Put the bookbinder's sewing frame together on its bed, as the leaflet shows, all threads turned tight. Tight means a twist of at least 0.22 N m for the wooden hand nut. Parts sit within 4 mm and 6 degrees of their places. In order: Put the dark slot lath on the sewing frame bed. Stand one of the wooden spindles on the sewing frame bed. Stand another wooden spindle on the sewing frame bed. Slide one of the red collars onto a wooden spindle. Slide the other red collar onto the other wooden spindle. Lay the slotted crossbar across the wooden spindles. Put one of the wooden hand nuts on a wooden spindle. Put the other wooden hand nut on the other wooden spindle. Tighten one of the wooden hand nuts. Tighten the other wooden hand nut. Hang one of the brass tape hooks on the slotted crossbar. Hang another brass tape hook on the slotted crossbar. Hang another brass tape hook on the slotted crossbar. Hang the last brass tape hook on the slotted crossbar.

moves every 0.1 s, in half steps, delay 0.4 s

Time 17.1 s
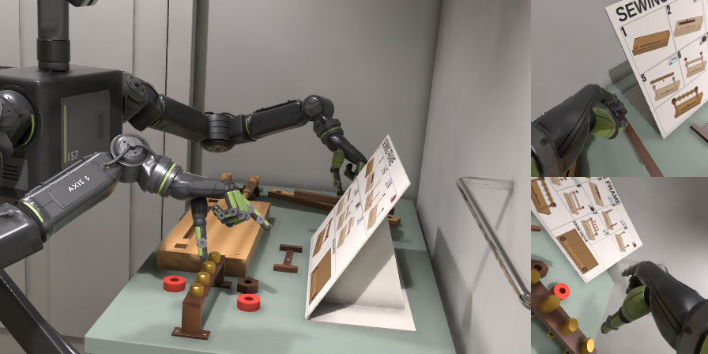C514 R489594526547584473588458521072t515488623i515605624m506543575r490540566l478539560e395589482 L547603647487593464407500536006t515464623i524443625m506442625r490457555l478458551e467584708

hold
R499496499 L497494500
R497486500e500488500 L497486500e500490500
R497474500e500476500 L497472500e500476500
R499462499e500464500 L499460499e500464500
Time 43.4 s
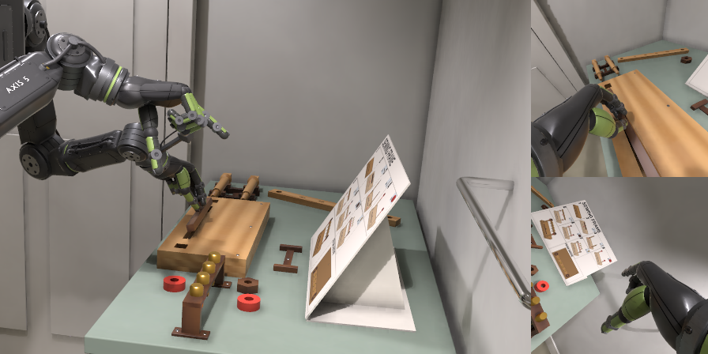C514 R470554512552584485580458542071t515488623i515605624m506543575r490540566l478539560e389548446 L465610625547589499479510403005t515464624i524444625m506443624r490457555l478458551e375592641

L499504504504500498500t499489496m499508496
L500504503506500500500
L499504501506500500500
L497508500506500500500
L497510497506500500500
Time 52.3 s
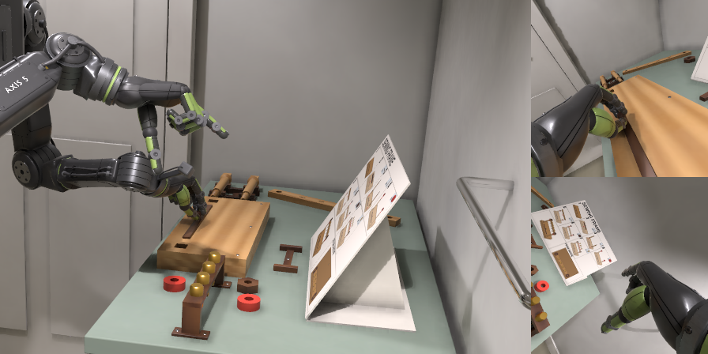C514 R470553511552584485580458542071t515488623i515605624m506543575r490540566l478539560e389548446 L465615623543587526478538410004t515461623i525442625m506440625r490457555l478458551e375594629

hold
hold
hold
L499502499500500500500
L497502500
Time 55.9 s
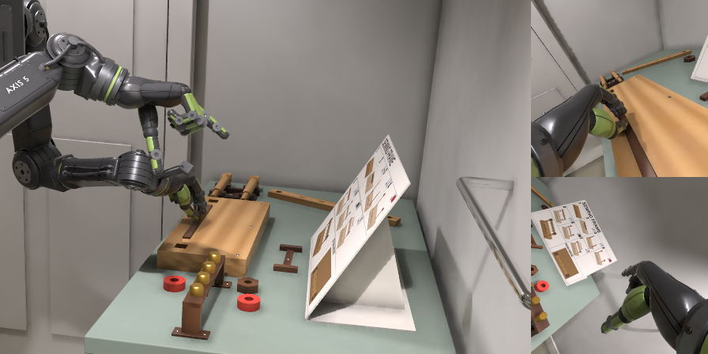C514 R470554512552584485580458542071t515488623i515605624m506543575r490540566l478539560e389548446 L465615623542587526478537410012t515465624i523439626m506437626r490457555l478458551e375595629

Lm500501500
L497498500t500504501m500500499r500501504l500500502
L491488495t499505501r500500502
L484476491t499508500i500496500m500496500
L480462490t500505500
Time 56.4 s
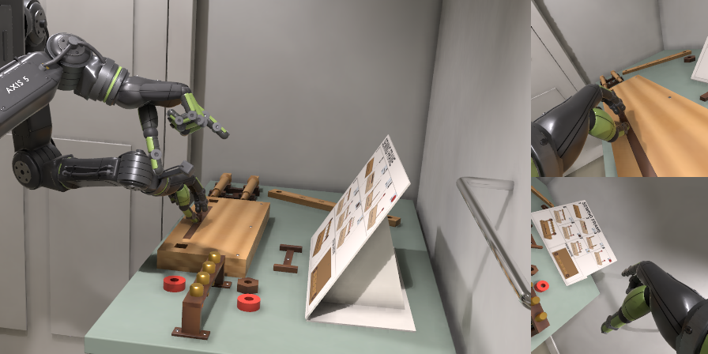C514 R470554512552584485580458542071t515488623i515605624m506543575r490540566l478539560e389548446 L465614623542587526478537410024t515472624i524432626m507433626r490460564l478460556e375595629

L478456488t500502499
L480458490t500499500l501501501
L484466491t500499500
L491482495
L497494500
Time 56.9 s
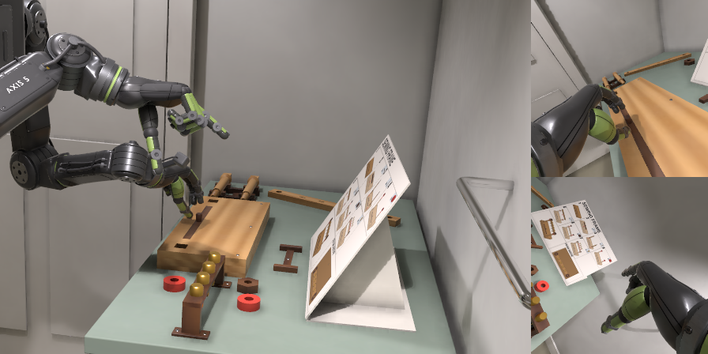C514 R470554512552584485580458542071t515488623i515605624m506543575r490540566l478539560e389548446 L461607620542587526478537410035t515479625i524429626m507429625r490460566l478460558e373595628

hold
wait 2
L499498504500502500500m500499500
L507492519503508505500t500505500i500495500m500495500
L515486540506516511500m500495500
L525482560508524515500e503492548
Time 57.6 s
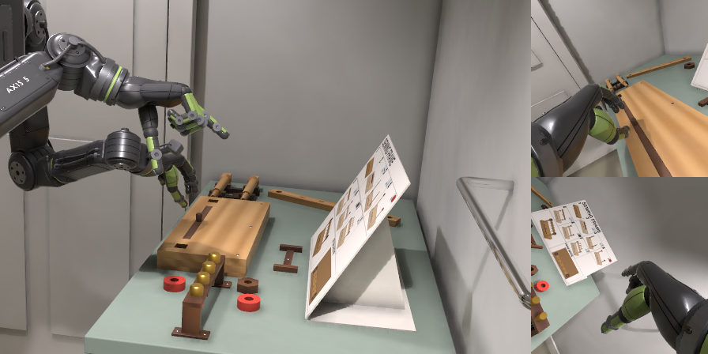C514 R470554512552584485580458542071t515488623i515605624m506543575r490540566l478539560e389548446 L459603619542587526478537410034t515478625i524428626m507429625r490460566l479461559e373595626

L530480572511530518500e500488557
L533476586513536522500
L538474596514540526500
L541474598516542527500
L541478598517544526500e513442611
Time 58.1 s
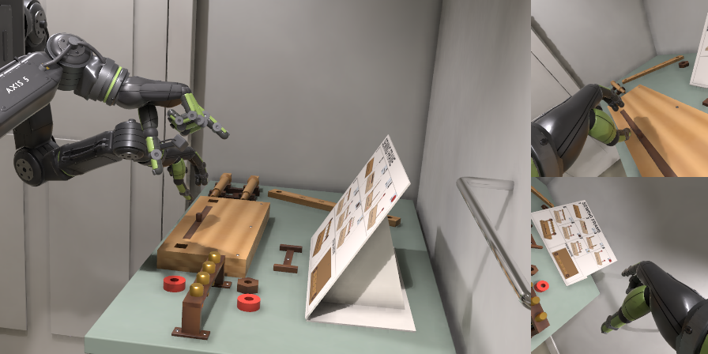C514 R470554512552584485580458542071t515488623i515605624m506543575r490540566l478539560e389548446 L464600631536590525458540418044t515483625i524424626m507424625r490460566l479461559e374593637

L541486598517544526500e511430611
L541492598516544527500
L542498597514544526500
L541506595514542526500
L541514595517542526500
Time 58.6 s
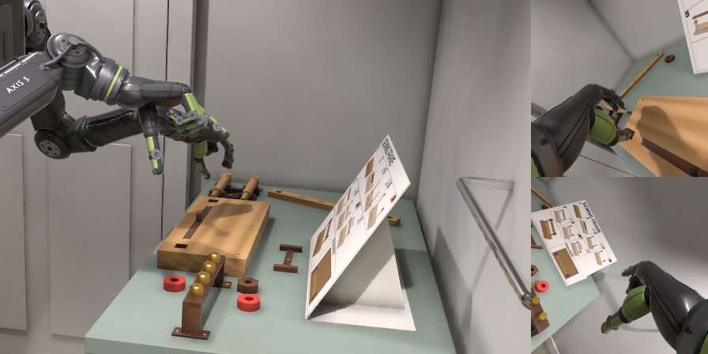C514 R470554512552584485580458542071t515488623i515605624m506543575r490540566l478539560e389548446 L476596657523593528421534449044t515483625i524424626m507424625r490460566l479461559e378579665

L539518594516542525500
L536522591514540523500
L532524585513536522500
L524528569511526518500
L516530554509518511500
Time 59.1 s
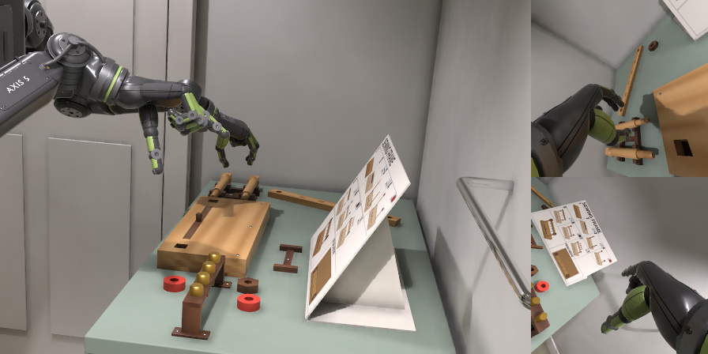C514 R470554512552584485580458542071t515488623i515605624m506543575r490540566l478539560e389548446 L487599684511593535402515490044t515483625i524424626m507424625r490460566l479461559e383559684

L508532534505510507500
L501528517501504501500
L497516506
hold
hold
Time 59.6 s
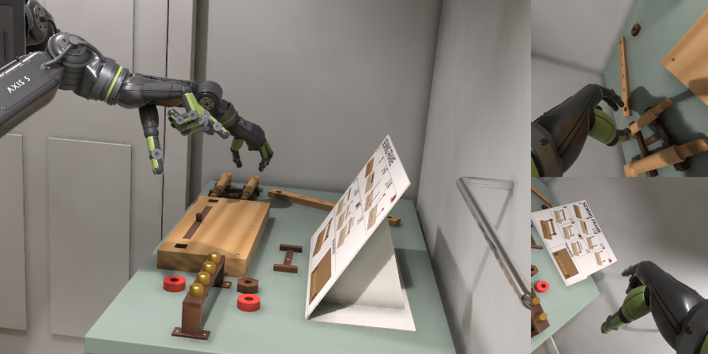C514 R470554512552584485580458542071t515488623i515605624m506543575r490540566l478539560e389548446 L493606701507591541401501513044t515483625i524424626m507424625r490460566l479461559e390552686

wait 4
L498496496
hold
hold
hold
L496512504500500503500
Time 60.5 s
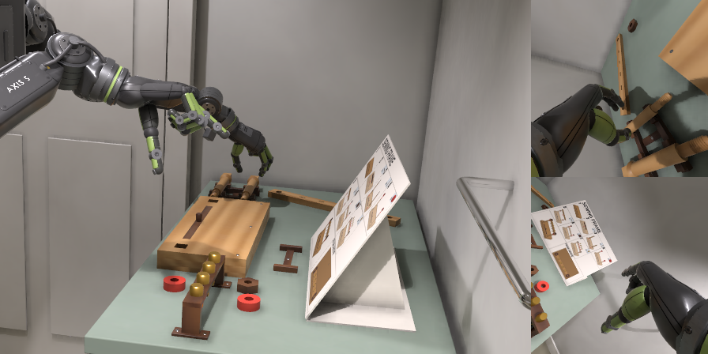C514 R470554512552584485581458542071t515488623i515605624m506543575r490540566l478539560e389548446 L494609702507591541401501514044t515483625i524424626m507424625r490460566l479461559e392553685

L495528512
L494538516501502501500
L494542519501502501500
L497538516
L498530514t500494500i500506500m500505500
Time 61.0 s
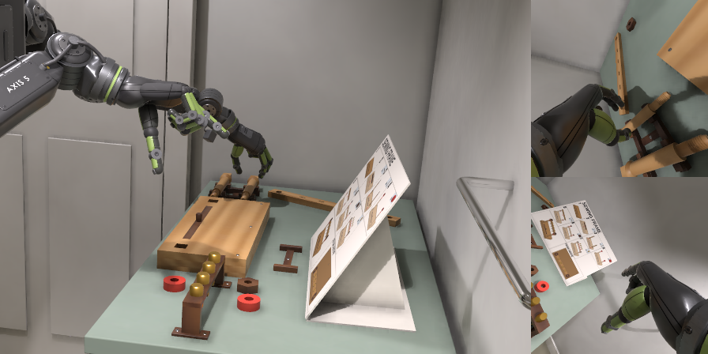C514 R470554512552584485580458542071t515488623i515605624m506543575r490540566l478539560e389548446 L493612703506591541401500514044t515483625i524424626m507424625r490460566l479461559e392554684

L499520510
L497514506t500497500i500502500m500501500
L497506503t501492499i499504499m500503499r500500499
Lt500499500i500501500m500502500r500500501
Li500501500r500500501
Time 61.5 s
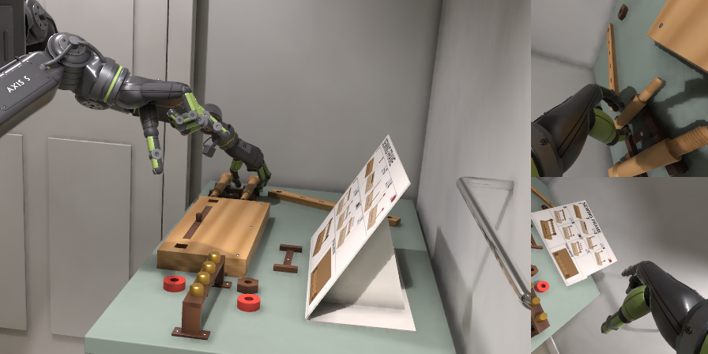C514 R470554512552584485580458542071t515488623i515605624m506543575r490540566l478539560e389548446 L493622708505591541401499515035t515479625i524428626m507428625r490460566l479461559e395557681

Lt500496500i500506500m500505500
Lt500488500i500513500m500512500
Lm500512500r500500499
Lt500497499i499502499m500501499
Lt501487494i498505496m499503496r500500497l500500498
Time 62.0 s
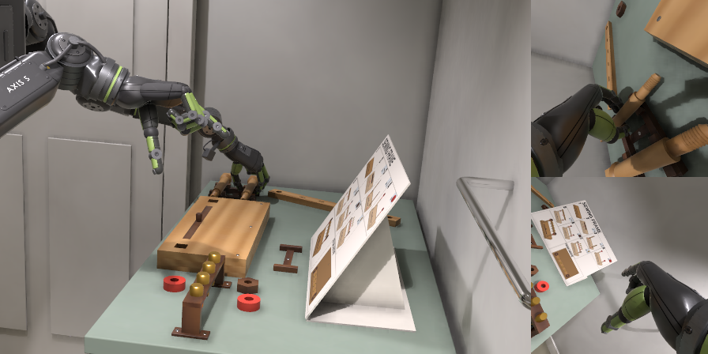C514 R470554512552584485580458542071t515488623i515605624m506543575r490540566l478539560e389548446 L493623708506591541401499515031t515476624i524430626m506430625r490460567l479461559e395558680

Lt503477490i498509495m499508494r500500497
L499494499i499511496m499510496r500500497l501500497
L499484499t502479492i499512496m500512496r500500497
L499474499r500500497l501499498
L499470499r500500497l500499498
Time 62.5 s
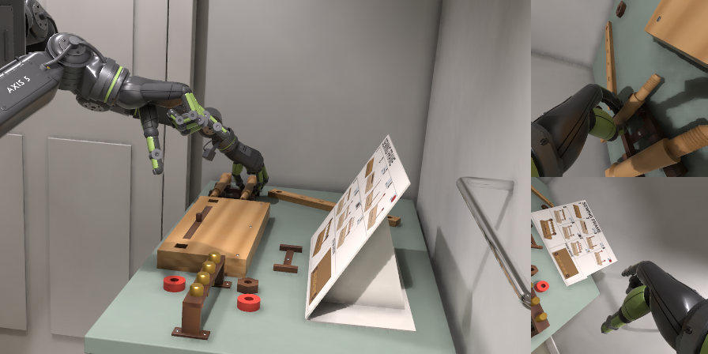C514 R470554512552584485581458542071t515488623i515605624m506543575r490540566l478539560e389548446 L493624708505591541401499515017t515468623i523436625m506435624r490460564l479461558e395558680

L500472497r500500497l500500498
L497482497l500500498
Lr500499497l500499498
hold
hold
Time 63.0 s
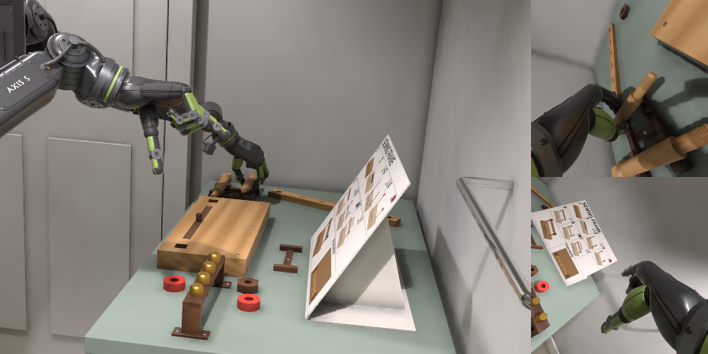C514 R470554512552584485580458542071t515488623i515605624m506543575r490540566l478539560e389548446 L493618708505591542401499515017t515468623i524437625m507435625r490460560l479460554e394556682

R507514507506502505500t500511501i500484501 L498480493499500501500r500499499l500499499
R519534514513506512500 L496466486496500502500
R528550520519508517500t500514500i500487500 L493460469492500500500
R534560525524508521500t500512500i500494500 L489460450486498504500r499498499
R541570532527510527500t500506501i500492501r500500499 L485456433480498504500
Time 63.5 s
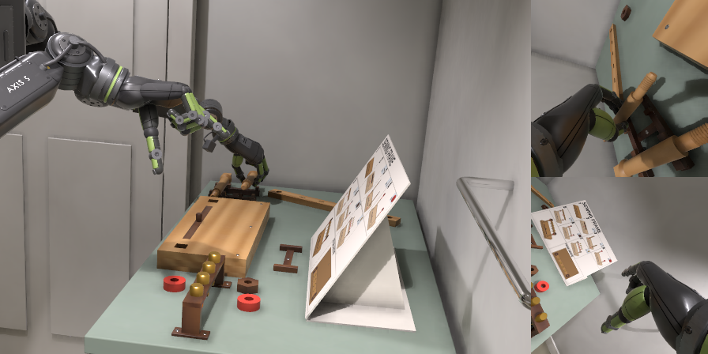C514 R471555513551585486581458541066t515491624i515600625m506543575r490540566l478539560e390549447 L493617708505591541401498515017t515468623i524437625m507435625r490459557l478459552e394555683

R546580536530512529500t501519500i502478499m500500497r500500497l501501498 L481456422475498504500
R549584535533514529500t500507500i500494500m500500499r500500499l501500500 L480456415473498506500
R547584534533514529500t500499500i500506500m500500501r500500501 L478454411472498507500
R546580533531512528500i499512500l500500501 L476452409471498506500
R544576532528512525500t500495500 L478454408471498506500
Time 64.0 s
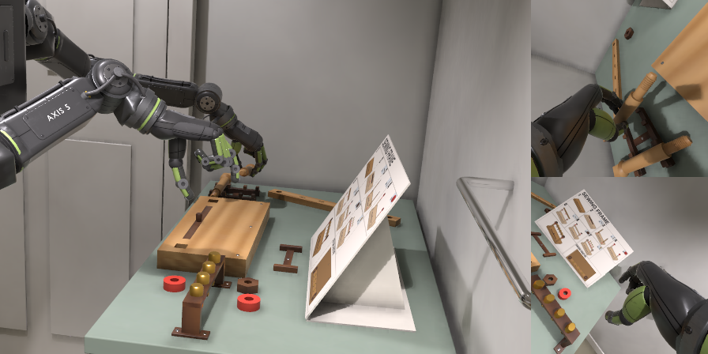C514 R481573521529596503593471524035t515510625i516578626m506543574r490540565l479539559e397558458 L490606693502596527401498514017t515468623i524437625m507435625r490457556l478458551e390550687

R535564526524510521500 L478458408471498506500
R528554522521508519500 L478458408471498506500
R522540514516506515500e517502529 L476462406471498506500
R515526511510504509500e514498520 L476466406471498506500
R507512504506504503500 L476470406469498507500
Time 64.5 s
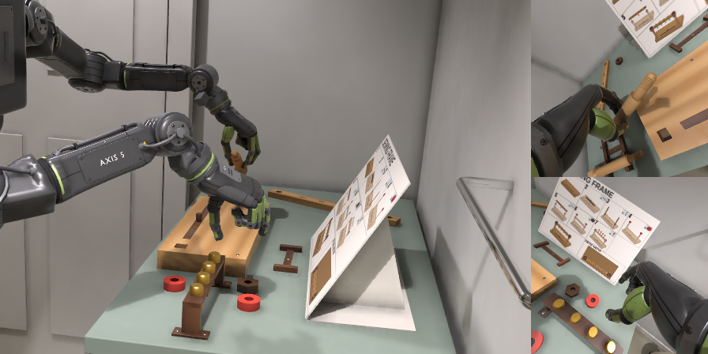C514 R492595532505596527599492508039t515509625i515584625m506543575r490540566l479539559e404565472 L484595668496600501401496513017t515468623i524437625m507435625r490457556l478458551e388548688

R501502501503502500500 L476474404469498507500
L475478405471498506500
L473484404469498505500
L475488402468498506500
L476492401469498507500
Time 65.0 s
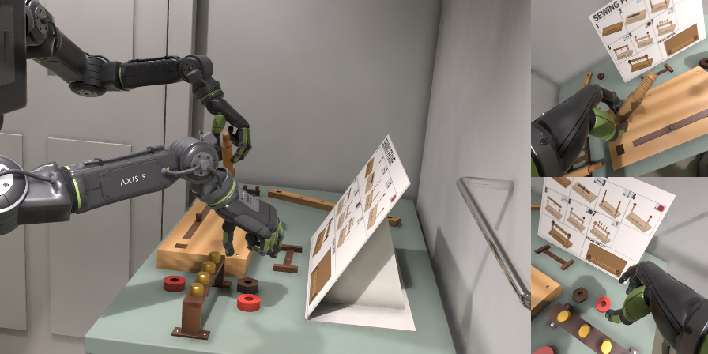C514 R496602535499593536600500504040t515509625i515584625m506543575r490540566l479539559e407566477 L477587642490596474401493512017t515468623i524437625m507435625r490457556l478458551e388552686

L476496404469498507500
L476498404469498505500
L475502402471498506500
L475502402471498506500
L475502408471498506500
